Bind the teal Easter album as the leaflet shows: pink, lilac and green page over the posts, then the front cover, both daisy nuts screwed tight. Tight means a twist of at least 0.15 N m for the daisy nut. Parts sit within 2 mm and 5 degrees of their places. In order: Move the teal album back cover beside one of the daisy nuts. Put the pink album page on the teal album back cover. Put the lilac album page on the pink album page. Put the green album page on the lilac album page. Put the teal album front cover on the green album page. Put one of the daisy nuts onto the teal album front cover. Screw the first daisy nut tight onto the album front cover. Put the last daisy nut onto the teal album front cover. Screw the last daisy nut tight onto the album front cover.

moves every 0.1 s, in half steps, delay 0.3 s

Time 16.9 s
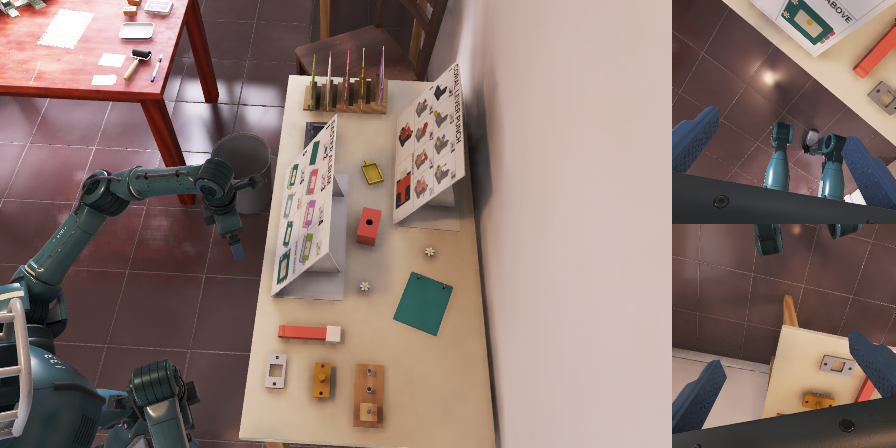C558 R431776312500600500463500593110e448755247 L443774410500600500537500407110e377751424

hold
R500494500 L500494500
R500482500e500482500 L500482500e500482500
R500464500e500464500 L500464500e500464500
R500452500e500452500 L500450500e501452498
R500446500e499452502 L500446500e502452496
R500452500e499454502 L500452500e501454498
R500458500e500458500 L500458500e500458500
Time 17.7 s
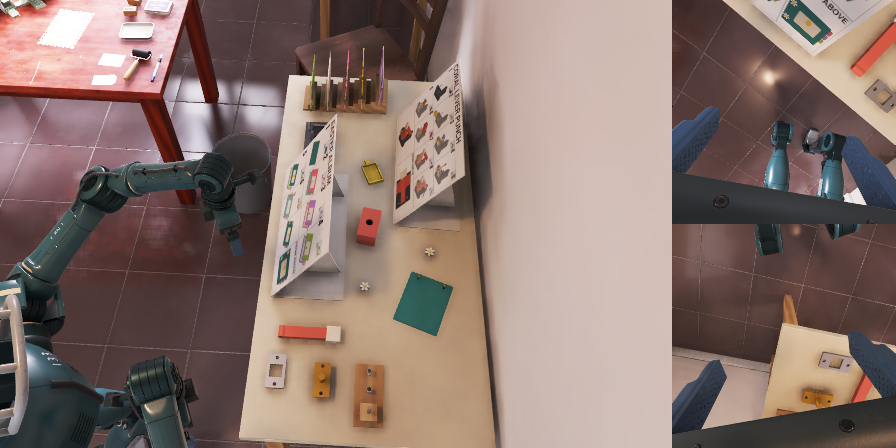C558 R431769312500600500463500593110e448749247 L443767410500600500537500407110e377745424

R500468500e501462498 L500470500e498464504
Re502478496 L500484500e498478506
hold
hold
R500498500
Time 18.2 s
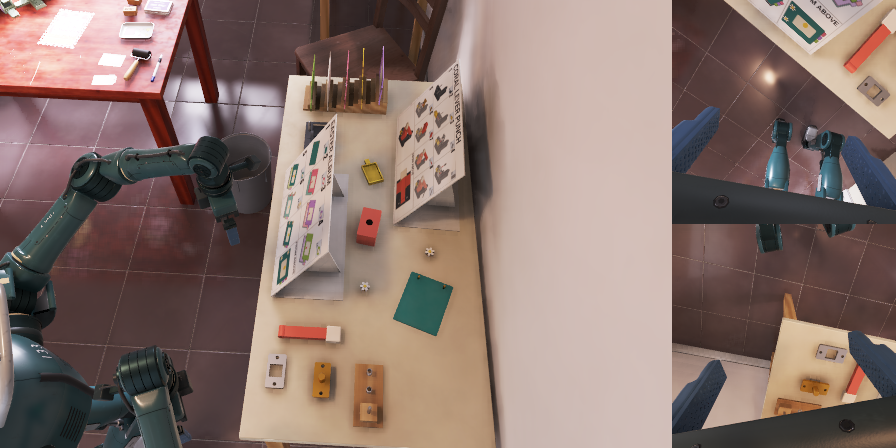C558 R431759312500600500463500593110e448740247 L443757410500600500537500407110e377736423

hold
hold
B501501500
B503504499
B505507497
B507510496
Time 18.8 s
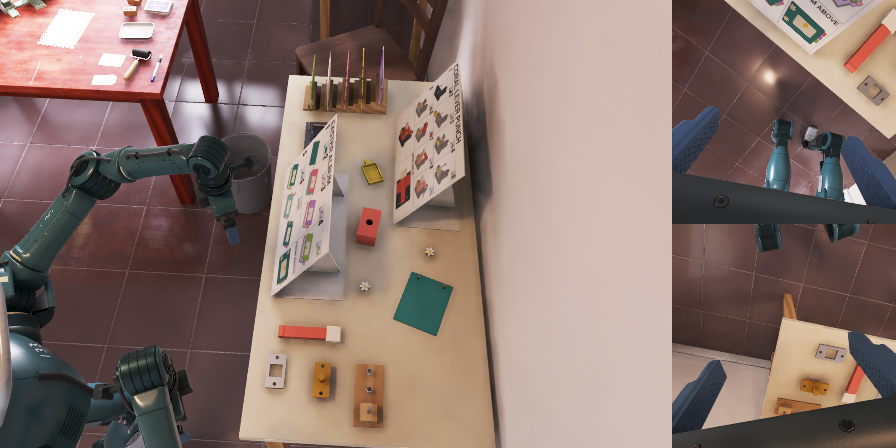C558 R431759312500600500463500593110e448739247 L443757410500600500537500407110e377735424

B509512495
B511515495
B513518493
B515520492
B517523491
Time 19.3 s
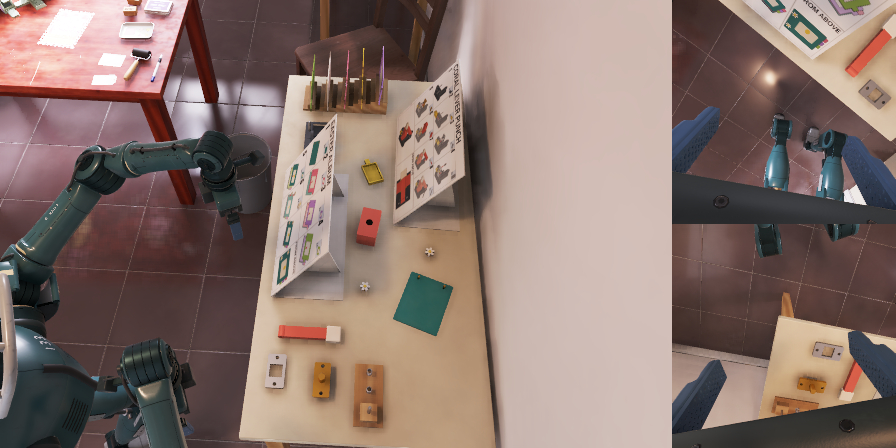C558 R432759316500600500464500593110e448739251 L446757414500600500536500407110e379735428

B519525491
B520528490
B522529489
B523531488
B525533487
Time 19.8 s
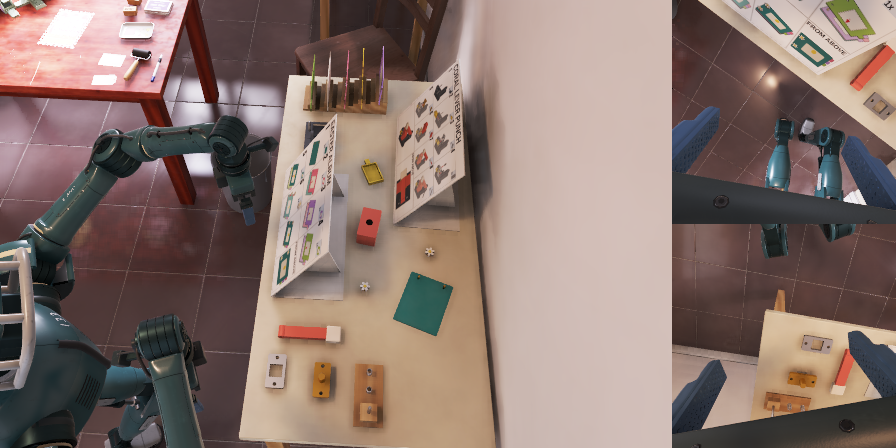C558 R436759328500600500467500594110e450739264 L453757425500600500533500406110e388735444

B526535487
B527537487
B528538486
B529539485
B530539485
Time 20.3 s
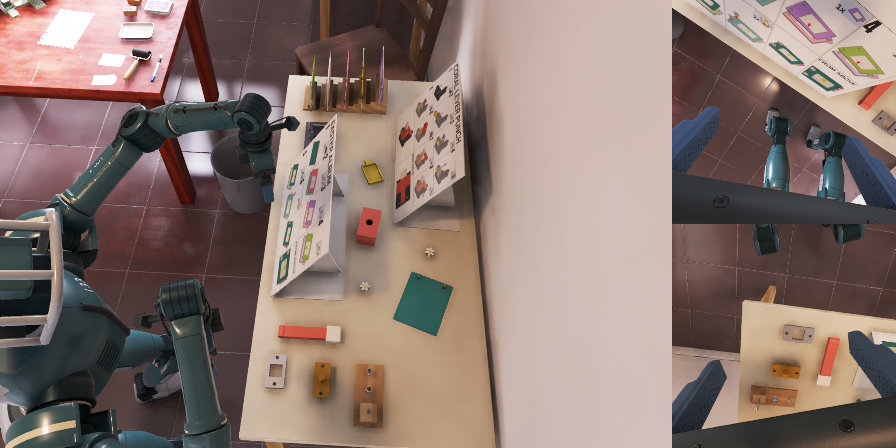C558 R442759342500600500471500596110e453739276 L462757439500600500529500404110e397735458

B530540485
B531540485
B531541484
B531541484
B530541484
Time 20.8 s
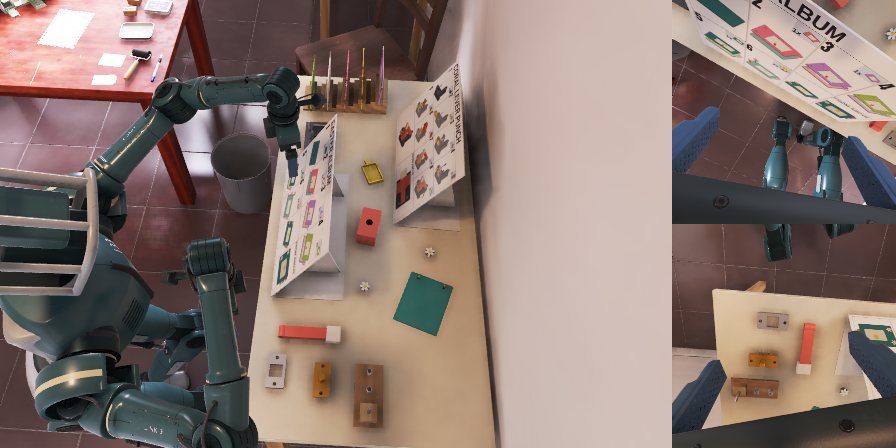C558 R451759363500600500476500597110e459739299 L477757459500600500524500403110e415735484

B530540485
B530540485
B530540485
B529538486
B528537486
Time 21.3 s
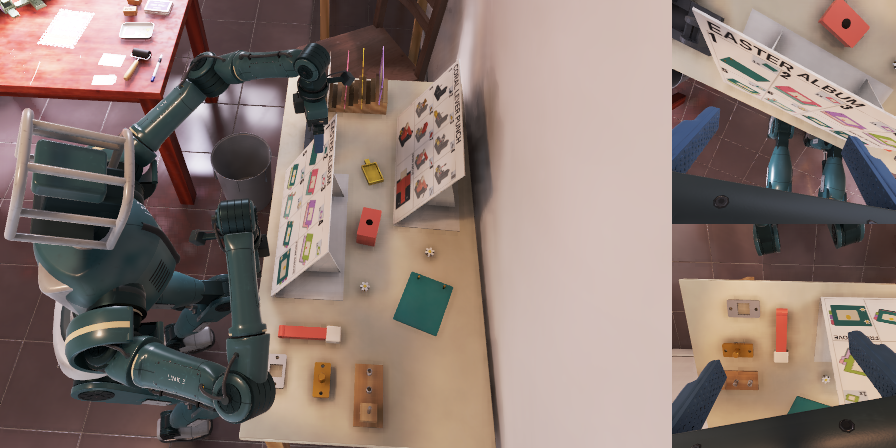C558 R461759383500600500482500598110e466739318 L493757477500600500518500402110e432735506

B526536487
B525534487
B524532488
L500500498 B523530488
B522529489
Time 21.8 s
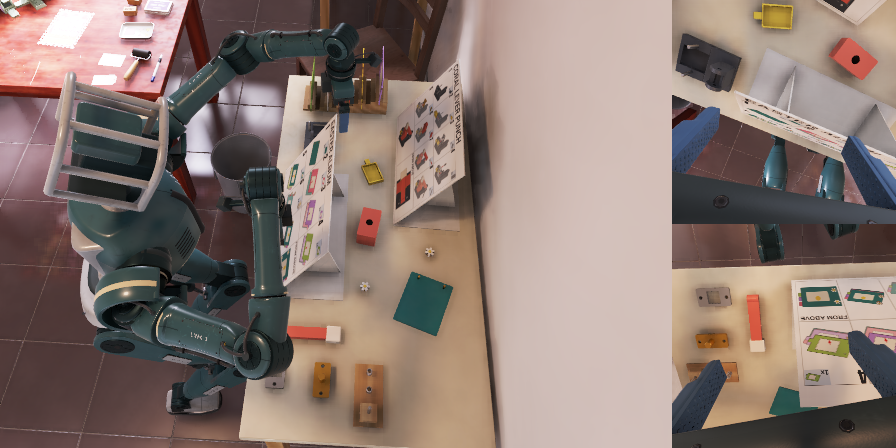C558 R472759400500600500487500599110e472739335 L508757493500600500513500401110e448735524

B520527490
B518525491
B516522492
B514519493
B512516494
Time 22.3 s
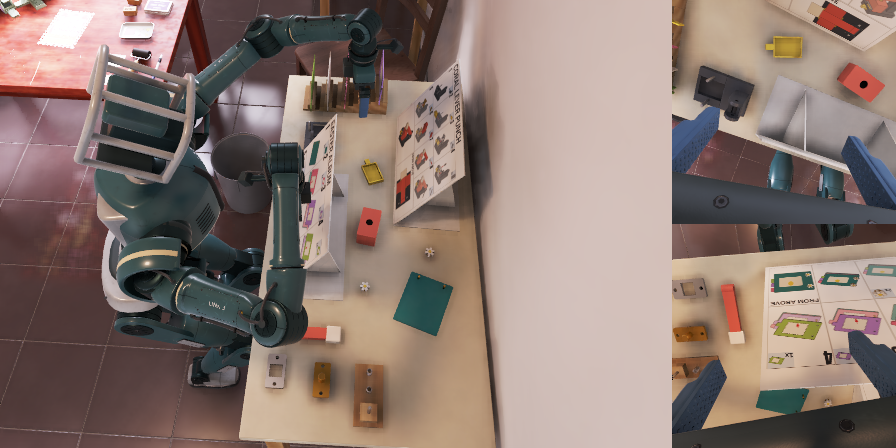C558 R480759414500600500491500600110e478739348 L520757504500600500509500400110e461735538

B510514495
B508511496
B506509496
B504506497
hold
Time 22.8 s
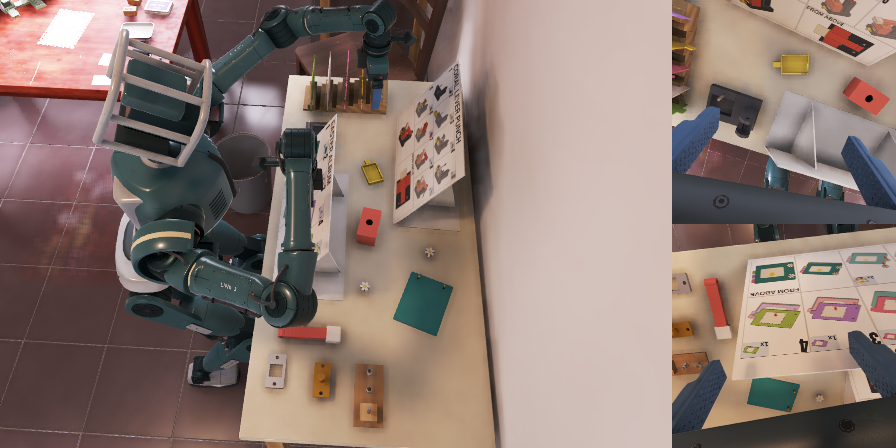C558 R485759421500600500493500600110e481739354 L527757510500600500507500400110e468735544

hold
hold
R516502497502510500460e493492493 L494514522502510500460e486498517
R536506497502522500460e485484487 L490532545504520502460e471496534
R553508495502530500460e481478484 L484546569504528502460e460494547
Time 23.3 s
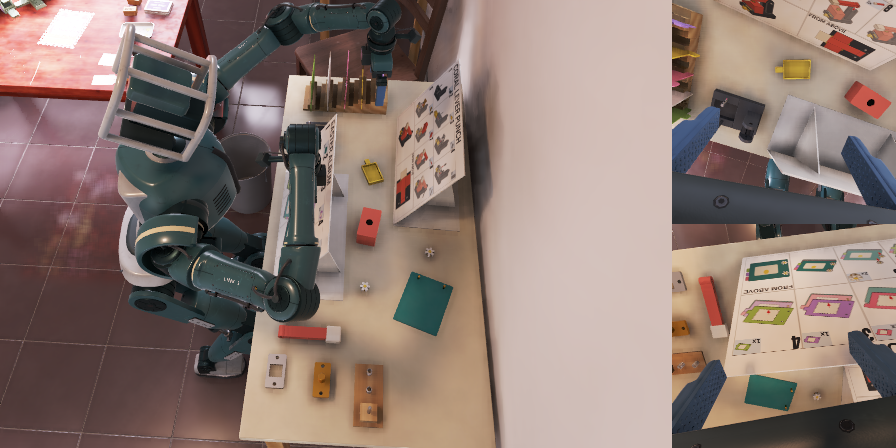C558 R486759423500600500494500600110e482739356 L529757512500600500506500400110e470735546

R561512493504536500460e481476486 L483552577506534505460e455496548
R565516494504538500460e481476488 L481552581506538505460e462508547
R565522494504540502460e485478493 L481548577506538505460e468520541
R563526494504540502464e494492497 L483546575506538505460e472526538
R563530494504540500500e504506500 L483544575505538507466e475524534
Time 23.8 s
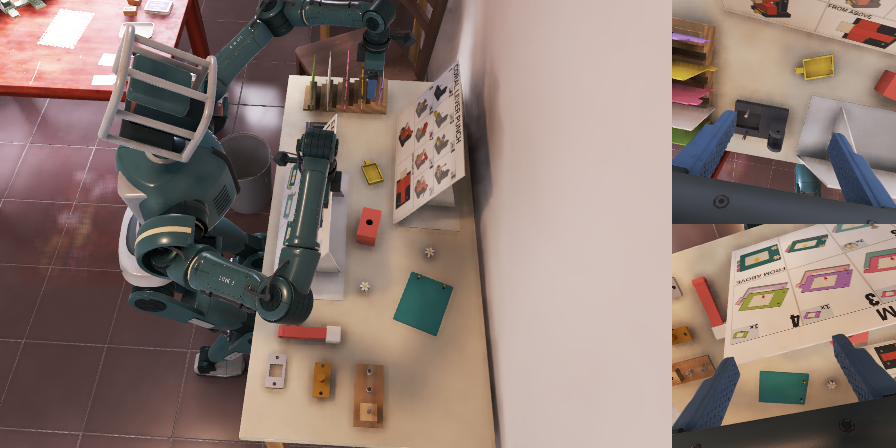C558 R496761421500600502514498599080e478735353 L526766525499600504487503401078e463734555

R563536494504538500500e510516503 L484540571505538507500
R563540494504538500500e512518505 L484536567505538507500
R561544493504538502500 L484534565507536507500
R559546493504540502500 L484530563507536507500
R559550493504540502500 L486528561505538507500
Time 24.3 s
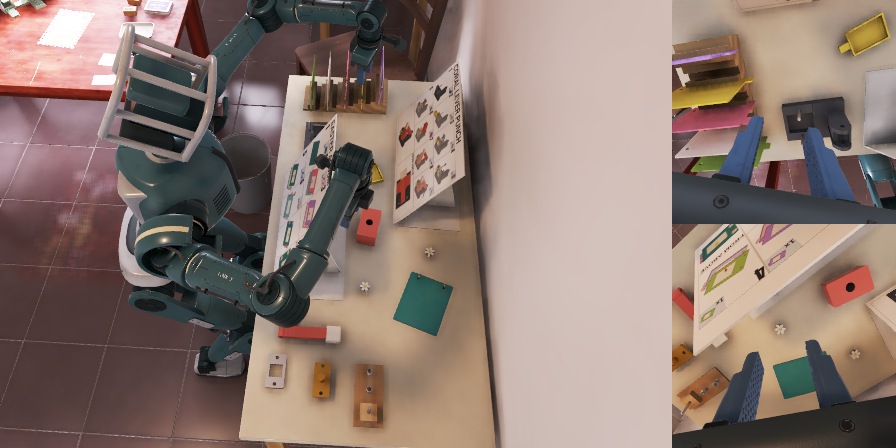C558 R514770419499600506551495586035e478735354 L522778546496599510451507413028e454741566

R559550493504538502500 L487526557505538507500
R559554493504538502500 L485526555505538507500
R557556493504538502500 L485522551505538509500
R555558493502540502500 L488520549505536509500
R555558493502540502500 L490520545505536507500e483504511
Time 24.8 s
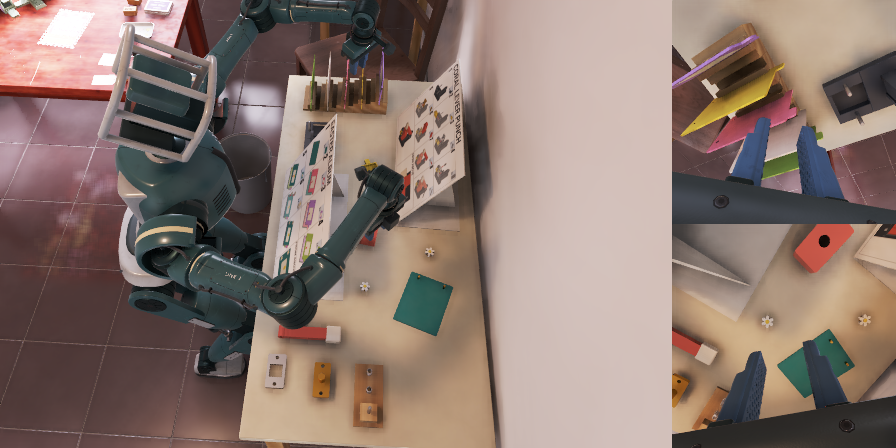C558 R529781417499600509576494565035e481740355 L519785561495599516427507433026e450745570

R555560493504538502500 L490518541507538507500
R553562493504538502500 L491516537507538507500
R551562495504540502500 L493516532505536509500
R549562496504540502500 L493516530505536509500
R545562496504538502500 L496512524507538507500
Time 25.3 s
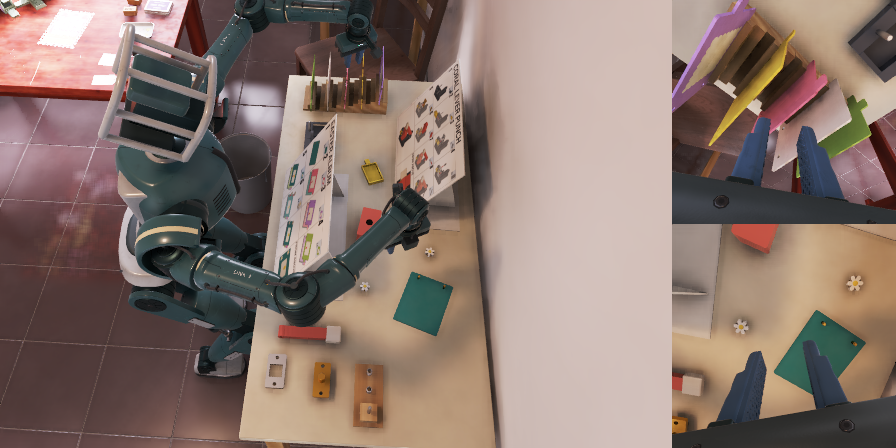C558 R543796415500599512594496534035e486747359 L516791573495597523408504461026e445748574

R541562496502538502500 L496512518507536507500
R534562499502538502500 L499510512505532507500
R528562501504538502500 L499510510506524505500
R520554502504534502500 L499506506504514502500
R512540501502526502500
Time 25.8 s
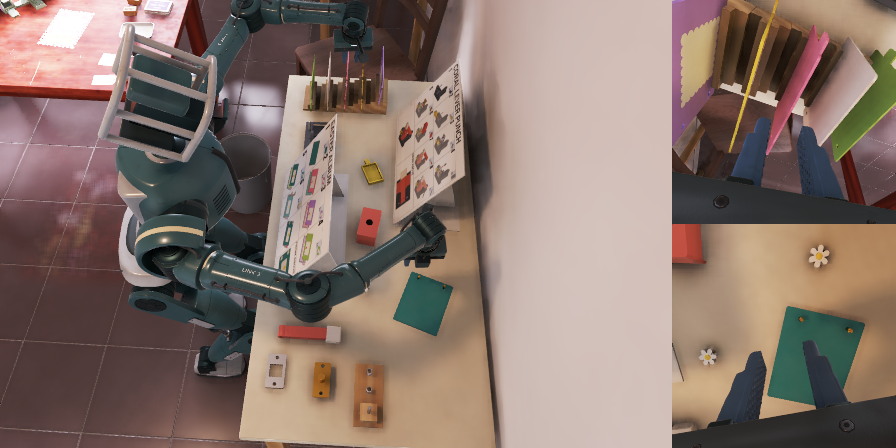C558 R555813413502599515600498499035e490756366 L515795580498595530400499494026e442750576

R506522503500514500500
hold
hold
hold
hold
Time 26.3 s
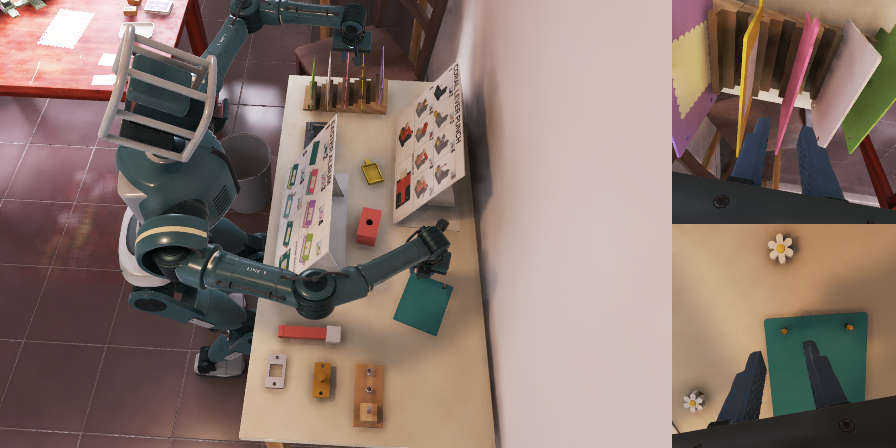C558 R560825413504599516596501474035e492762369 L515796582499594533400497506026e441751576

R502516504
R503534508500500500495
R503550512
R503554512500502498490
R501548510
R502536504
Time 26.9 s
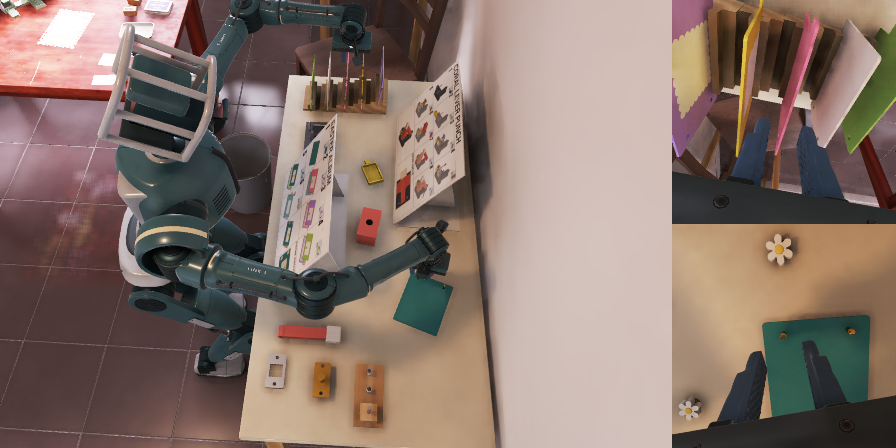C558 R560828414504599516596500474030e492764370 L515796581499594533400497506026e441751576

R502520502
hold
hold
hold
R500500500500500500480
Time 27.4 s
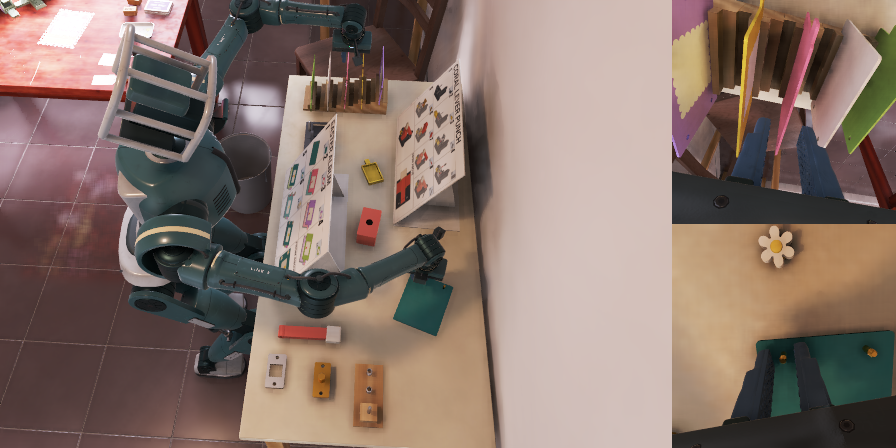C558 R561839416505599516596499473020e493769373 L515796581499594533400497506026e441751576

hold
hold
hold
hold
hold
hold
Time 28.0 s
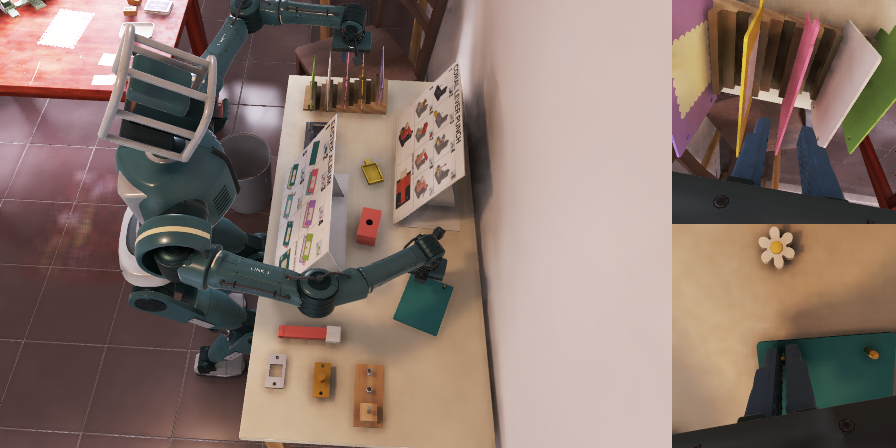C558 R561839416505599516596499473005e493769373 L515796581499594533400497506026e441751576

hold
R496482502500496500500
R490466503500490500500
R473466508500480500500
R455482514500472500500
R442492519500466500500
R436496520500466500500
R434498522500466502500
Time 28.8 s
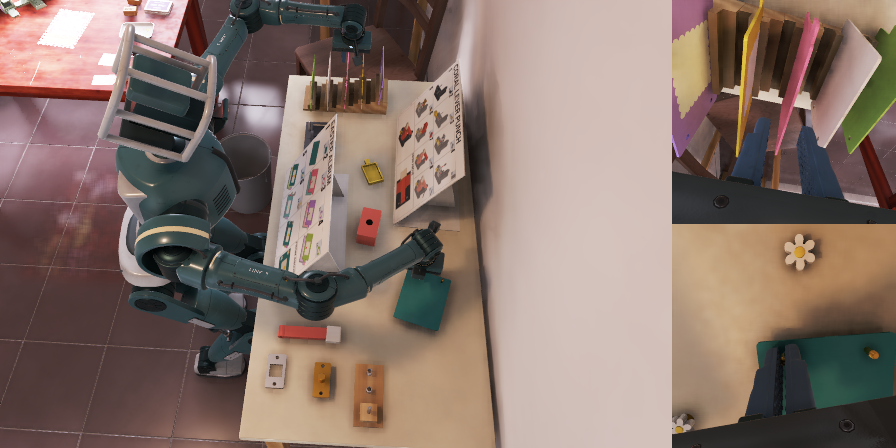C558 R555833418503599516599499486005e492766369 L515796581499594533400497506026e441751576

R436500522500466502500
R442504519500466502500
R450508516502468500500
R465512511502472500500
R479514506500478502500
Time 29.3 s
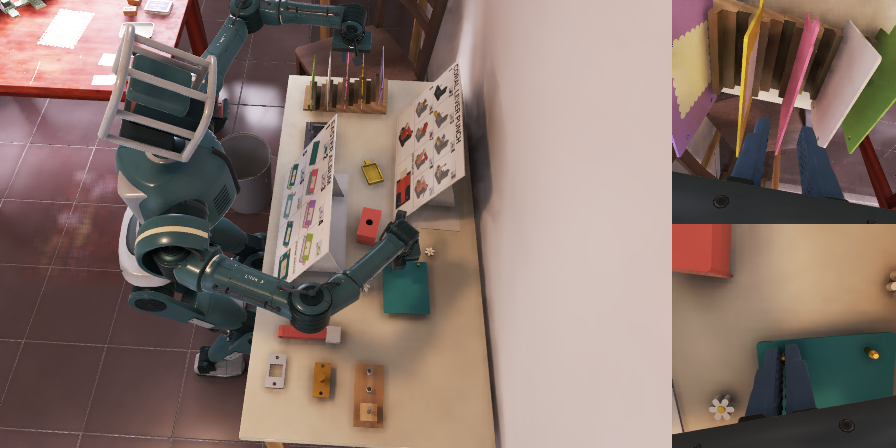C558 R541833423499599516599499514005e490764363 L515796581499594533400497506026e441751576

hold
R498504502
hold
hold
hold
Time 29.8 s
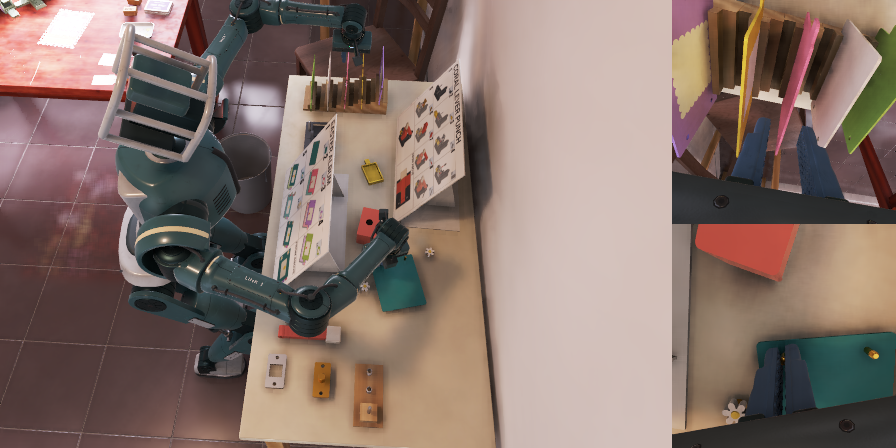C558 R534836426495599516595500532005e489766361 L515796581499594533400497506026e441751576

R496502498
R492504497
R492508497
R496510498
R498510498e500496500
R500510498
R500510500
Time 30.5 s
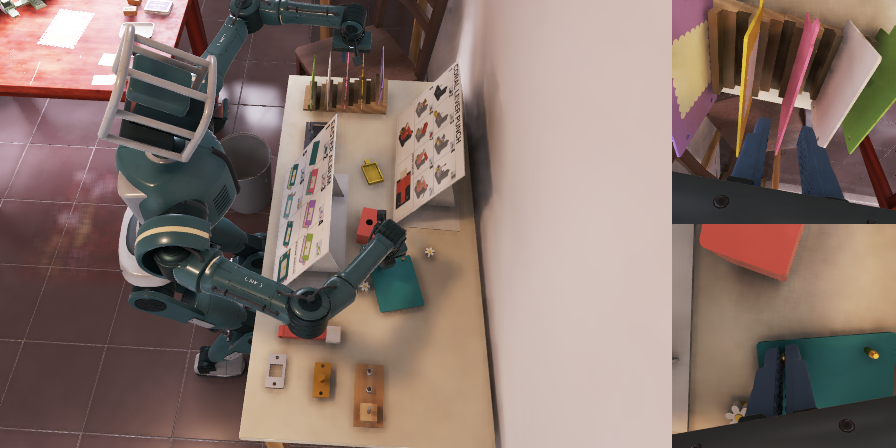C558 R533837425495599516595500532005e489766361 L515796581499594533400497506026e441751576

R500512500
R500512500
R500500500
hold
hold
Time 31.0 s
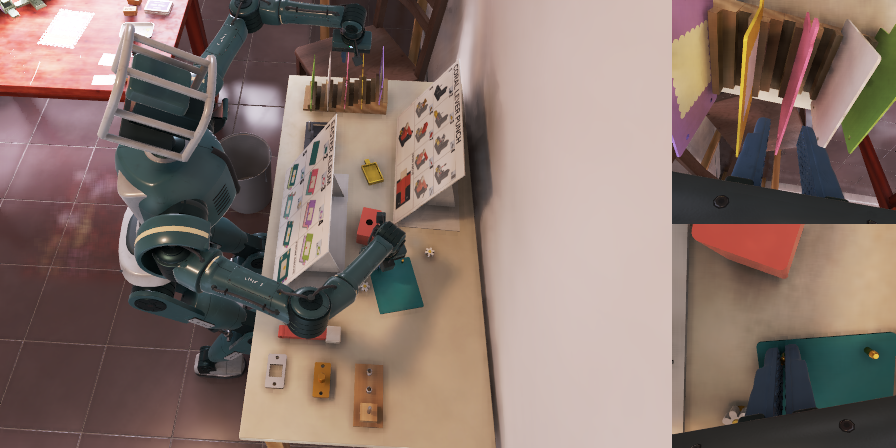C558 R533839425495599516595500532005e489766361 L514796581499594533400497506026e441750576

hold
hold
hold
R500500500500500500512
hold
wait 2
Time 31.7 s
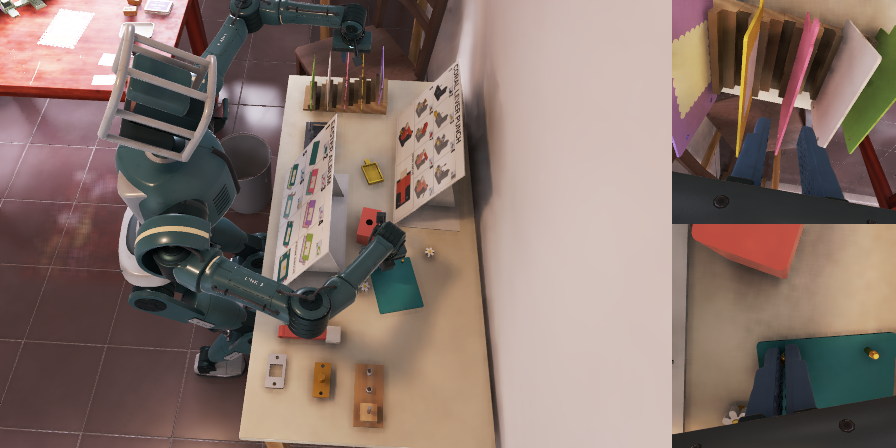C558 R533839425495599516595500532005e489766361 L515796581499594533400497506026e441750576

R500494500500500500507
R500482498
R503468494
R503456492
R501462494
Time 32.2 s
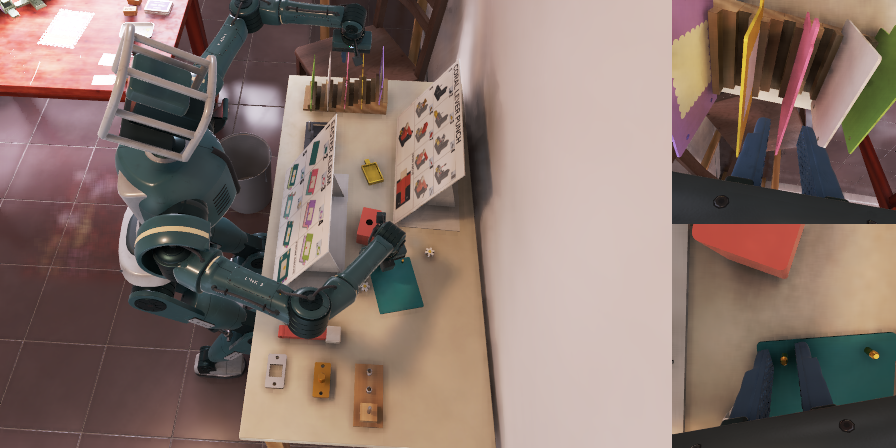C558 R533839425495599516595500532024e489766361 L515796581499594533400497506026e441750576

R500480498
hold
hold
R500500500 L497518508
L493536515500502502493
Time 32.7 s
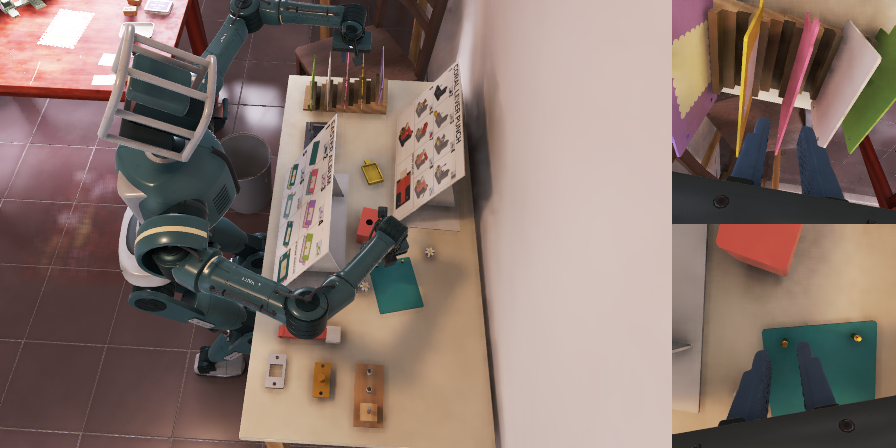C558 R533830424495599516595500532024e488762359 L515796581499594533400497506026e441750576

L492548519
L496546518500500502488
L499538514
L499530510
L497516506
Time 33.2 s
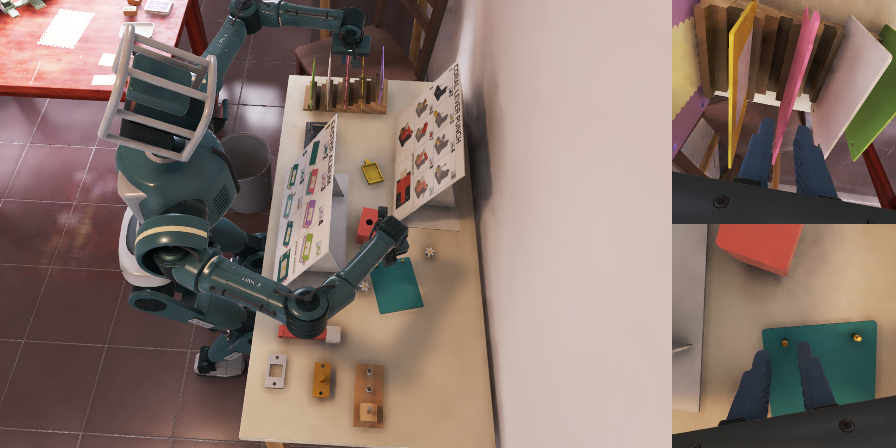C558 R533830424495599516595500532024e488762359 L514802584499595533400496507019e440753577

hold
L500500500
L502500500500500500489
hold
hold
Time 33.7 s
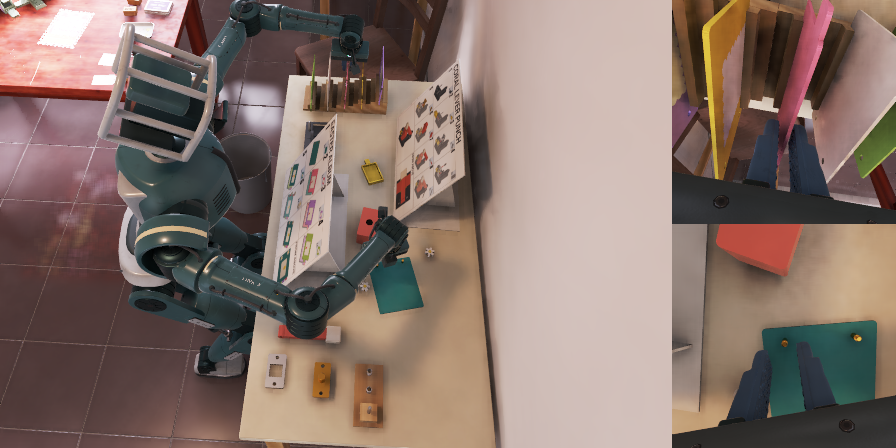C558 R533830424495599516595500532024e488762359 L513809586498595533400496506011e440755578

hold
hold
hold
R499494508510502503500 L500476498
R497486516519504508500 L499450490498500500500
R494480522527508512500 L498438460490498499500
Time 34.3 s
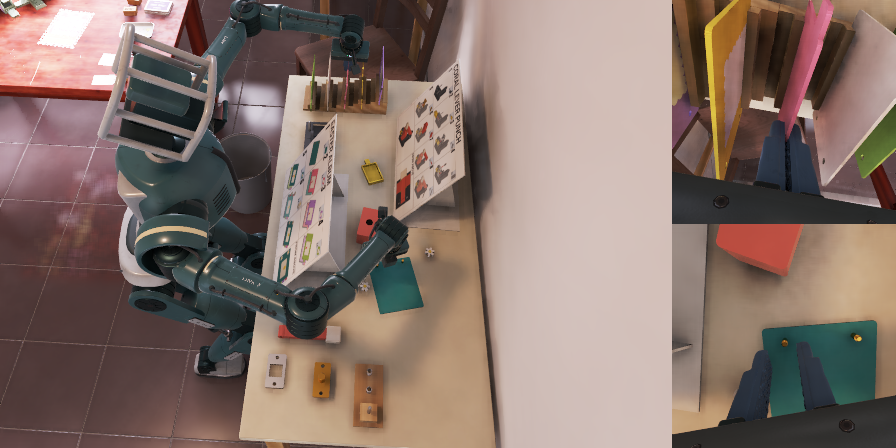C558 R533830424495599516595500532024e488762359 L513809586498595533400496506002e440755578

R495476528531512515500 L499442426484496499500e509474493
R495472530533512515500 L501454402482494500500
R495470530535512513500 L504464390482494500500
R495470532535512515500 L508476386482494502500
R495470532535512515500 L512484385480492504500
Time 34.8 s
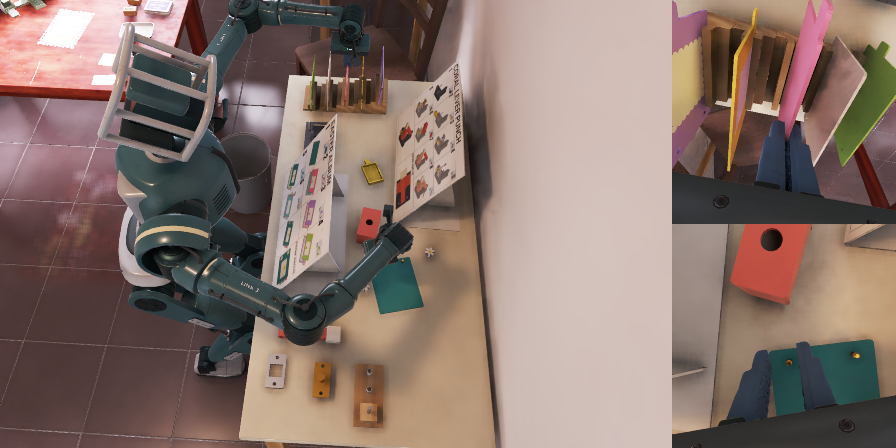C558 R532825430488591540597503525024e486766356 L513795573498597524400497504002e441750576

R495470532535512515500 L516492385480492504500e543484474
R495468530535512515500 L520494385482494504500
R495466532535512515500 L524498386484494505500
R497466532535512515500 L528504386483494507500
R495466532533512515500 L530510388481494508500e560498453
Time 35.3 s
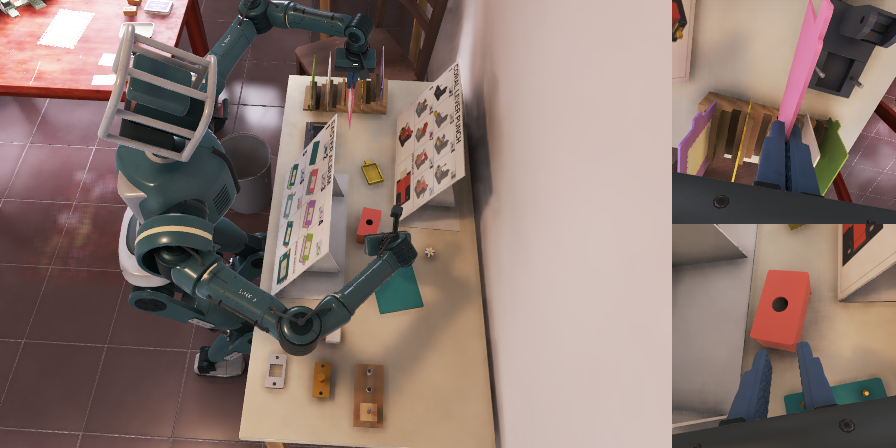C558 R531817438483572567598508516024e484773352 L516791543494600507400494499002e451746570

R495464530533512515500 L532514390483494509500e559500449
R497462530535512515500 L532518390485496509500e559504443
R497464532535512517500 L532520390485496511500e560510437
R497462532535510517500 L530522392485496513500e558514433
R495462530535510515500 L525522396487496513500e554516431
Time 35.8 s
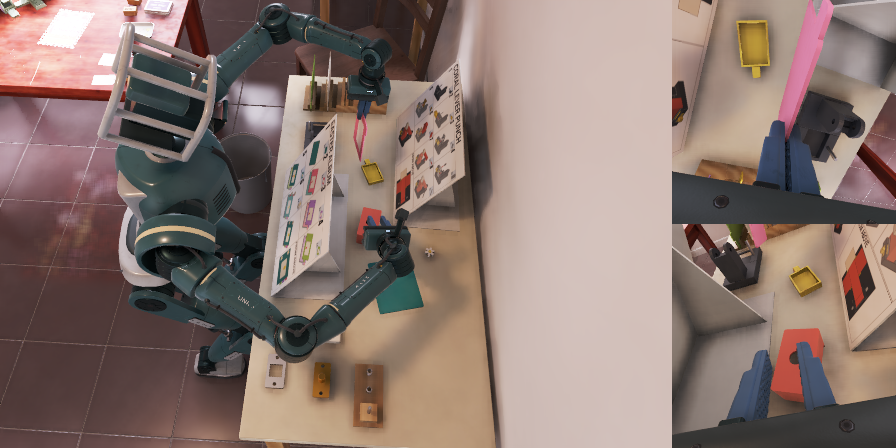C558 R530809445484549586598516509024e482778351 L522793516486599494401486495002e463746560

R498466526529510511500 L520518407489498511500e544516436
R498474520523508508500 L515514427493498509500e533512445
R499484512514504505500 L508508461495498506500
L503502486
L500500500
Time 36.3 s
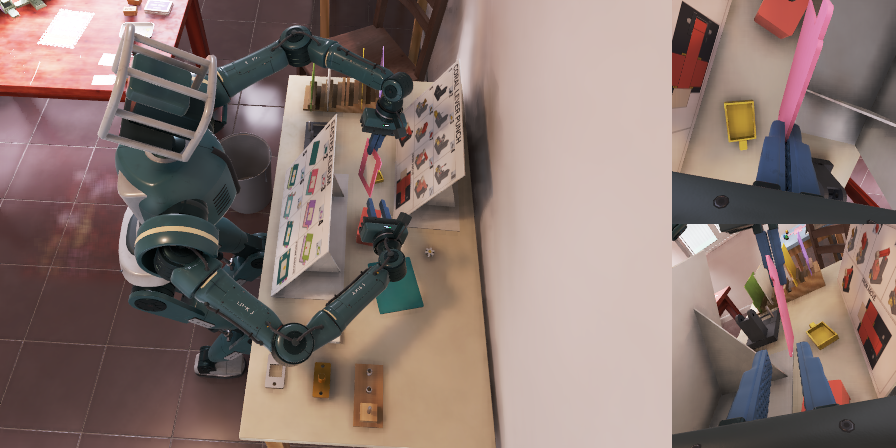C558 R530800453489520597596526506024e479787351 L528798490475595483404474495002e478749542

hold
hold
hold
R504504518500502500500
R507508535500502500494
R504510547
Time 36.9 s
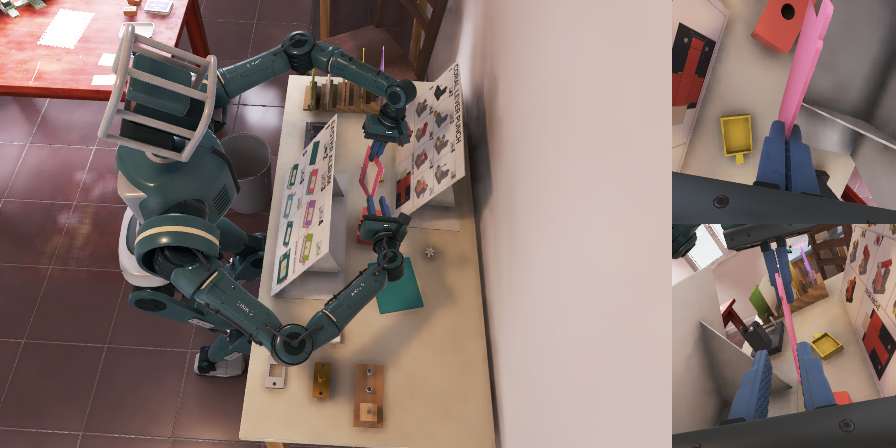C558 R530798454489516598596527506024e479789351 L528799486474595481404473494002e480750538

R500508544500500500490
R497506538e514496523
R497504528e511492515
R499502516e505498509
Re500502502
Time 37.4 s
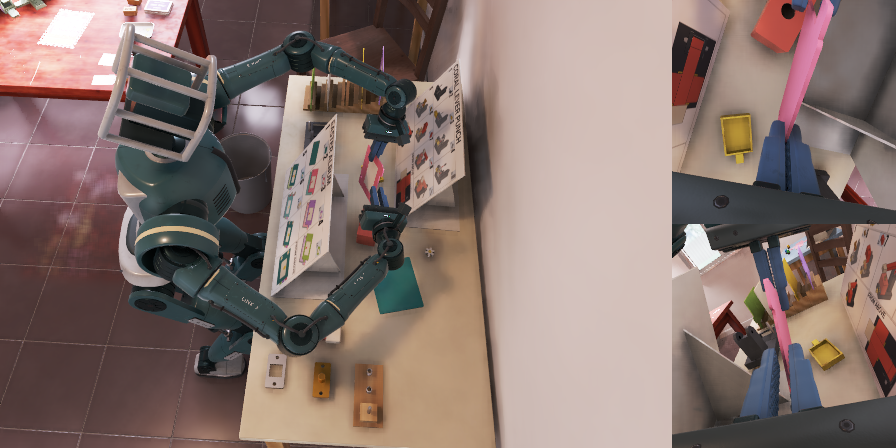C558 R531800464489516598596527506011e483790358 L528799486474595481404473494002e480750538

hold
R500500500500500500490
hold
hold
hold
hold
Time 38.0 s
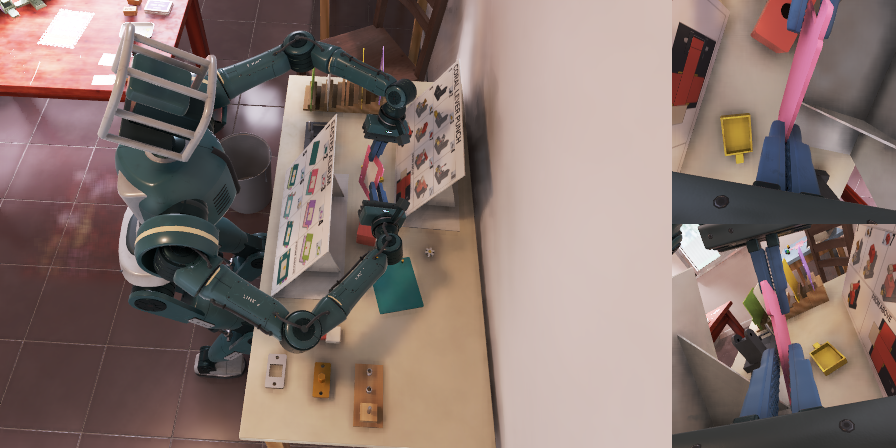C558 R530801466490516598596527506010e483789359 L528799486474595481404473494002e480750538

hold
L500500500500500500524
hold
hold
hold
hold
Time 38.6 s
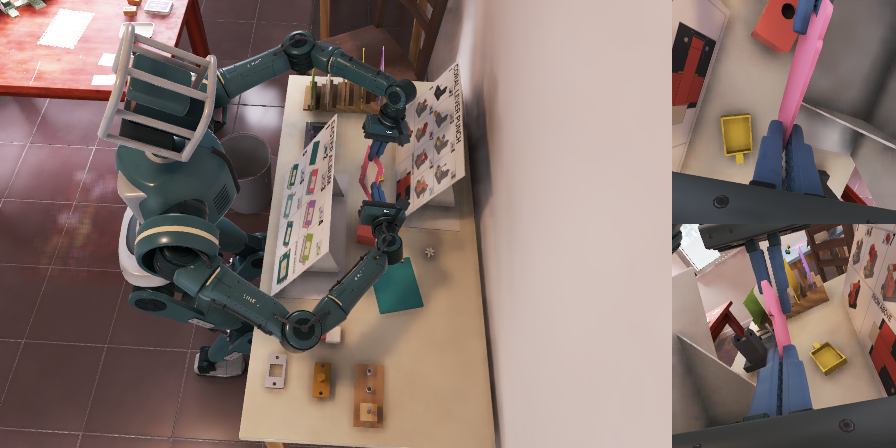C558 R531801466490516598596527506001e483789359 L528799486474595481404473494010e480750538

hold
R501498492500502504500 L504488500
R504498480499506514500 L512468501502496496500
R507492466500508522500 L525454492507490491500
R510486453499510530500 L534458475514482483500
R515484441499512534500 L542466460516478479500
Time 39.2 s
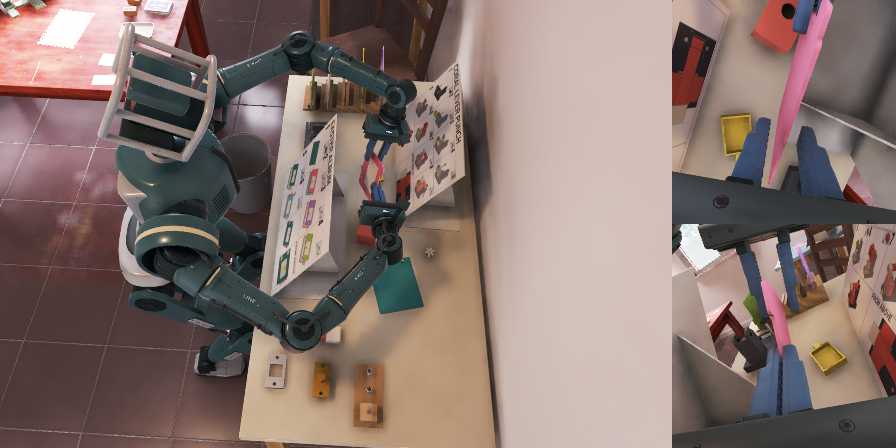C558 R531801466490516598596528505001e483789359 L529799487474595481404473494026e480750538

R518484433501514536500 L544468454518476478500
R518488429501514536500 L548466452518474476500
R519494425499512536500 L548462452516474475500
R521502422499512536500 L546460454514476477500e506468428
R525508418501512536500 L540466461512482481500e504474432
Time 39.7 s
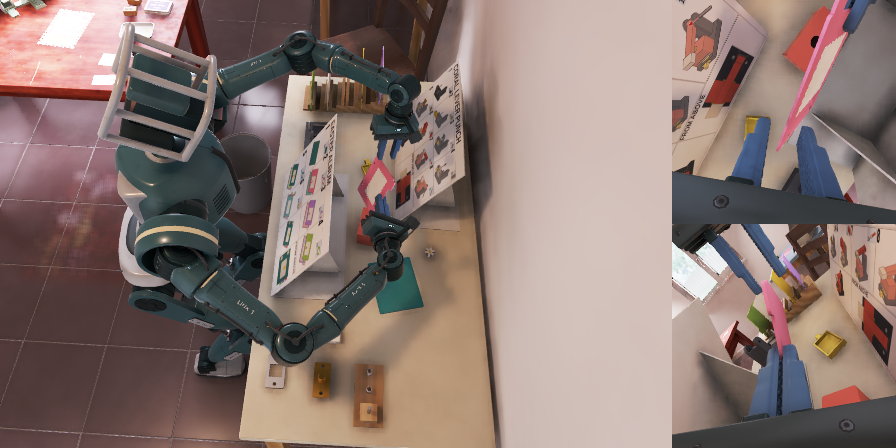C558 R533798453496514599585553496001e479786350 L537788479491599489403488477026e481743529

R526516414501512536500 L529476472509488487500
R524524410499512536500 L513490487
R524532410499512536500
R524542408499512536500
R524550408499514536500
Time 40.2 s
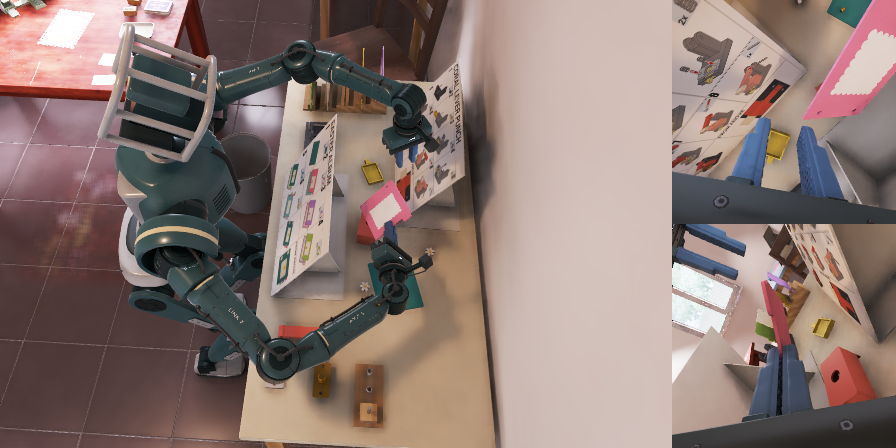C558 R539798431503513599562577488001e472784340 L548780468510600501409509459026e482736512

R524558410497514534500e495500493
R523562418497514534500
R520564430497514536500
R515562447495512532500
R509550467494510526500
